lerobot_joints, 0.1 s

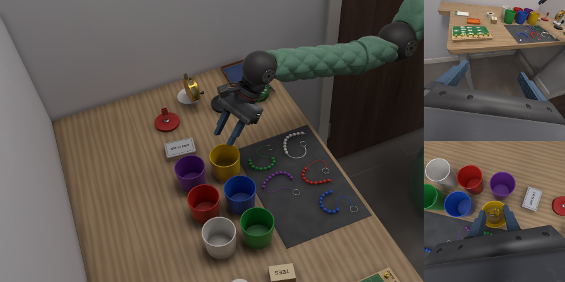R joints 49 -12 2 62 -7 -75 163, 1102 -64 950, 58 10 -81, 33 -93 13, 38. L joints -6 13 34 120 64 -73 132, 624 508 905, 82 -39 -41, -45 -89 -7, 110. Torso joints 744. Camera 1431 802 1972, -21 -63 -75, -90 42 -10
{"right_j1.pos": 49.4, "right_j2.pos": -12.3, "right_j3.pos": 2.2, "right_j4.pos": 61.8, "right_j5.pos": -6.9, "right_j6.pos": -74.7, "right_j7.pos": 162.5, "right_grip.pos": 34, "left_j1.pos": -6.1, "left_j2.pos": 13.2, "left_j3.pos": 34.4, "left_j4.pos": 119.6, "left_j5.pos": 63.8, "left_j6.pos": -72.9, "left_j7.pos": 131.5, "left_grip.pos": 100, "t1.pos": 743.9}

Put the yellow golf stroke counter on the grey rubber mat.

{"right_j1.pos": 50.4, "right_j2.pos": -12.5, "right_j3.pos": 2.3, "right_j4.pos": 62.9, "right_j5.pos": -7.1, "right_j6.pos": -76.7, "right_j7.pos": 162.5, "right_grip.pos": 34, "left_j1.pos": -6.0, "left_j2.pos": 13.3, "left_j3.pos": 34.4, "left_j4.pos": 119.9, "left_j5.pos": 63.8, "left_j6.pos": -73.1, "left_j7.pos": 131.9, "left_grip.pos": 100, "t1.pos": 720.3}
